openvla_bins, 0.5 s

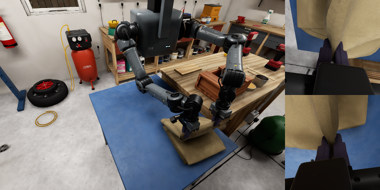R 229 211 701, 2 83 56, 39 51 -76, 10. L 420 162 765, 2 83 56, -39 -51 76, 9. Base. Camera 747, 4 -75 -66

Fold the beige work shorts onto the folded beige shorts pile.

132 142 127 130 127 129 15 132 142 127 130 127 129 12 128 128 128
